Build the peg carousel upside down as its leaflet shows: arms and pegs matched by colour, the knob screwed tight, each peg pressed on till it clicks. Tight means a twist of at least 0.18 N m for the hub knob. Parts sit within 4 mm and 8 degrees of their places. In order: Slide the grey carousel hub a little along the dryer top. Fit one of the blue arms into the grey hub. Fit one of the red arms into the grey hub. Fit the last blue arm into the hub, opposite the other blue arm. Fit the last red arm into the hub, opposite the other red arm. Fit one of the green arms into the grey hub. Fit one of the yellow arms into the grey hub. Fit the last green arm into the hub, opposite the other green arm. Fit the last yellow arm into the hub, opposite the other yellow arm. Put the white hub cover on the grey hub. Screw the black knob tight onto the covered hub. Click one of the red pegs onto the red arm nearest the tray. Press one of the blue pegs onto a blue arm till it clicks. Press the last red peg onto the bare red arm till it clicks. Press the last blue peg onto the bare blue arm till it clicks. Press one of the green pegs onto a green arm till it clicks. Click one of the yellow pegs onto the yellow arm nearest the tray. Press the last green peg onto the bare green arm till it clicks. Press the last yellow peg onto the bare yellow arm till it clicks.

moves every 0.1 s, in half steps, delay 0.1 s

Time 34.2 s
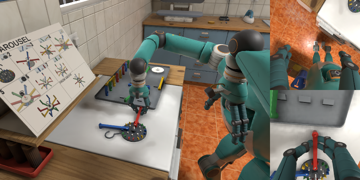C533 R506644428505600498598495480007t500488645i512513646m488511646e534579496 L566597356501600500475501597126t500575645i512426647m488426647e581570290

R500498500t500503499i500497499m500497499
Rt500499500i500501500m500501500
R500496500t500498500i500502500m500502500
R500492500t500497500i500503500m500503500
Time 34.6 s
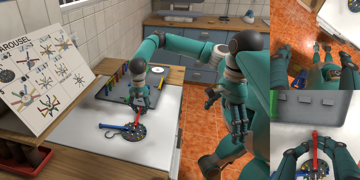C533 R506644428506600498598494480009t500487645i512513646m488512647e533579496 L566597356501600500475501597126t500575645i512426647m488426647e581570290

R501468504t500496500i500504500m500504500
R499446516500496500500t500496500i500504500m500505500
R502446551499474502500t500497500i500502500
R503460584499448502500t500498500i500501500
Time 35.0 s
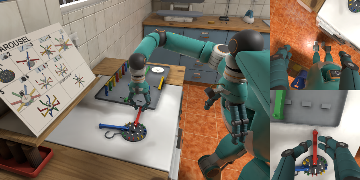C533 R506637429506600498598494481017t500483645i512517646m488516647e535576497 L566597356501600500475501597126t500575645i512426647m488426647e581570290

R504480603498430501500
R505496605498420501500
R504504603498416501500e560492567
R503504599498416499500e560488559
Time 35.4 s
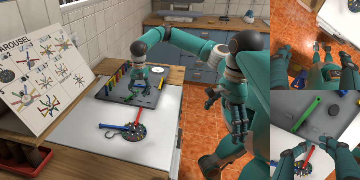C533 R507632450504600499596497529020t500481646i512518646m488518647e545574513 L566597356501600500475500597126t500575645i512426647m488426647e581571290

R505502599498416499500
R505504601498416499500
R504506597496428499500
R503508584496442499500
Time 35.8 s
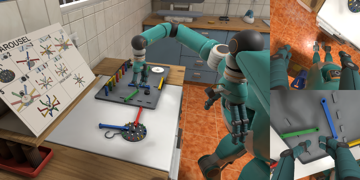C533 R508633473504600499559499580020t500481646i512518646m488518647e559572525 L566597356501600500475500597126t500575645i512426647m488426647e581570290

R501514563500460500500
R501518540500478500500
R501512519501490498500
R500504506
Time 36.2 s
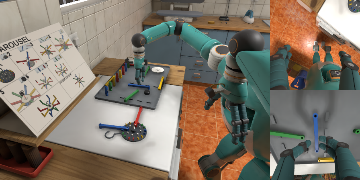C533 R509635487504600498532500595020t500481646i512518646m488518647e567571530 L566597356501600500475500597126t500575645i512426647m488426647e581570290

hold
hold
hold
R498516499499502502500
R497530497499504502500
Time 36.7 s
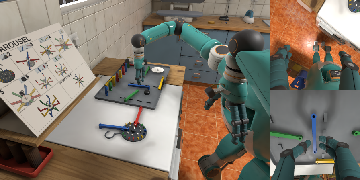C533 R509636488505600499530500595020t500481646i512518646m488518647e567571530 L566597356501600500475501597126t500575645i512426647m488426647e581570290

R499532498
R500524500
R500516500
R500510500
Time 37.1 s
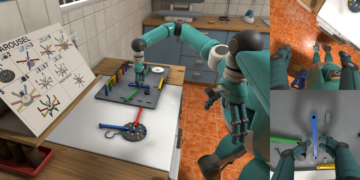C533 R509642488504600499532500595020t500481646i512518646m488518647e567572530 L566597356501600500475501597126t500575645i512426647m488426647e581570290

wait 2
R500500500
hold
Rt500504500i500496500m500495500
Rt500505500m500494500
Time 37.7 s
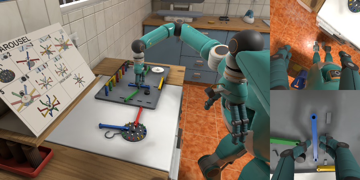C533 R509643488504600498532500595020t500481645i512518646m488518647e566572530 L566597356501600500475501597126t500575645i512426647m488426647e581570290

Rt500505500i500495500
Rt500505500i500495500m500495500
Rt500502500i500498500m500499500
Rt500508497i500495498m500493497
Rt500515492i500490495m500488494
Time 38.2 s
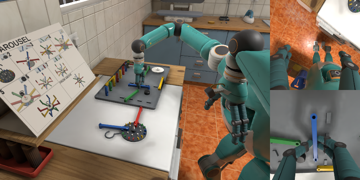C533 R509643488504600498532500595010t500486646i512513647m488513647e566572530 L566597356501600500475501597126t500575645i512426647m488426647e581570290

Rt500517492i500488495m500486494
Rt500515493m500488495
Rt500516493i500488495m500487495
hold
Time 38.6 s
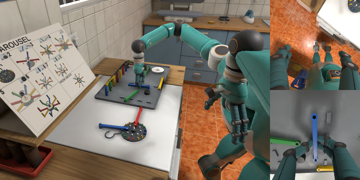C533 R509643488504600498532500595007t500488645i512512646m488511646e566572530 L566597356501600500475501597126t500575645i512426647m488426647e581570290

R501496498
R501472488
R503450474
R509458438
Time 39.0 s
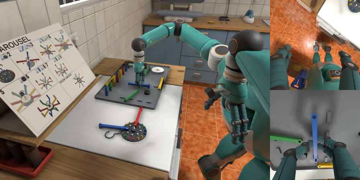C533 R509639486504600498532500595007t500488645i512512646m488512646e566572530 L566597356501600500475501597126t500575645i512426647m488426647e581570290

R513474404500498500500t500514493
R515490388501498502500e443506461
R517496382501498502500e435506450
R517498380499496502500e433508444
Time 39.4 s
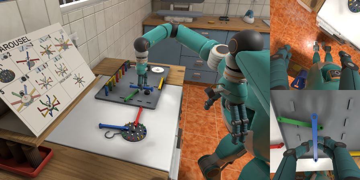C533 R512634465503600499531500595007t500488645i512512646m488512646e558573524 L566597356501600500475501597126t500575645i512426647m488426647e581570290

R517500380499496502500e431510435
R517500380499496502500e432508425
R518500378e435506415
R517500380499498502500e441504408
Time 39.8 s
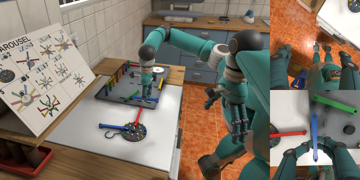C533 R515634438502600499528500596007t500488645i512512646m488511646e543574510 L566597356501600500475501597126t500575645i512426647m488426647e581570290

R517500380499496502500
R517498382499496502500
R517498382
R516500394499498502500
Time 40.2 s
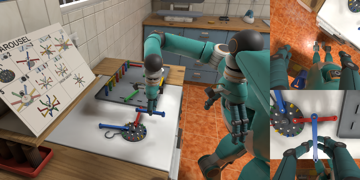C533 R519634411501600500526500597007t500488645i512512646m488511646e531576488 L566597356501600499475501597126t500575645i512426647m488426647e581570290

R513504410
R510512434498498501500
R506518458e496504463
R504514480
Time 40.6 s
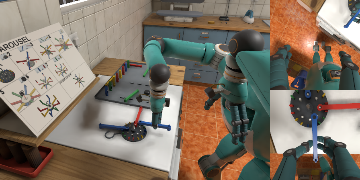C533 R522636394501600500525500597007t500488645i512512646m488511646e526577468 L566597356501600500475501597126t500575645i512426647m488426647e581570290

hold
hold
hold
hold
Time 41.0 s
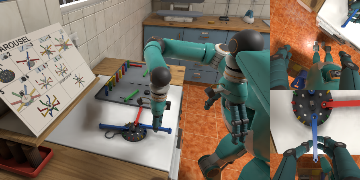C533 R522637392500600500525500597007t500488645i512512646m488511646e526577466 L566597356501600500475501597126t500575645i512426647m488426647e581570290

R499508498504498499500
R500516494509496496500
R500518494
R501518498
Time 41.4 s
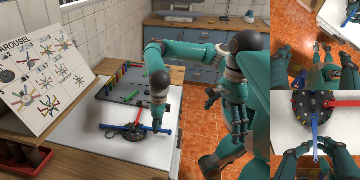C533 R522639391502600503523496597007t500488645i512512646m488511646e526578464 L566597356501600500475501597126t500575645i512426647m488426647e581570290

R500518500
R499516502
R500514500
R500512500
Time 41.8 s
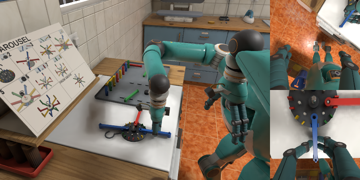C533 R522643392502600504523496597007t500488645i512512646m488511646e525580463 L566597356501600500475501597126t500575645i512426647m488426647e581570290

hold
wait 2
Rt500507497i500494498m500493498
R500498500t500500499i500499500m500499500
R500496500t500499500i500502500m500501500
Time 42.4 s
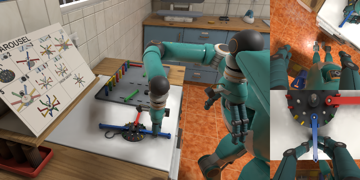C533 R522644391502600504523496597007t500488645i512512646m488512646e525581463 L566597356501600500475501597126t500575645i512426647m488426647e581570290

R500492500t500498500i500503500m500503500
R500472508t500497500i500504500m500504500
R497450524t500492500i500508500m500509500
R491454560t500490500i500508500m500510499
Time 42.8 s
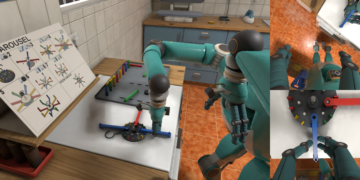C533 R522641392502600503523496597013t500485645i512515646m488514647e526580464 L566597356501600500475501597126t500575645i512426647m488426647e581570290

R486468592i500507500
R483484612500500500500m500504500
R482492615e531490611
R483496618e540488607
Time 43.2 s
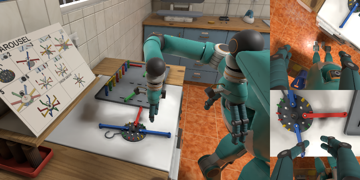C533 R519633410501600503523497597030t500476645i512523646m488523646e529576481 L566597356501600500475500597126t500575645i512426647m488426647e581570290

R484494616501500502500
R482494615
R484496616
R483494618
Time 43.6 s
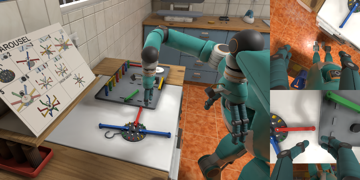C533 R515632436500600503523497597032t500475645i512524646m488524647e539574504 L566597356501600500475500597126t500575645i512426647m488426647e581570290

R484494616500500500500
R482496615
R482496615
R484494616499500502500
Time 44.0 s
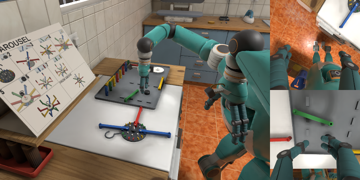C533 R512631462500600502523498597032t500475645i512524646m488524647e554572521 L566597356501600500475500597126t500575645i512426647m488426647e581570290

R484494616
R484494616
R483494618
R483496618501502502500
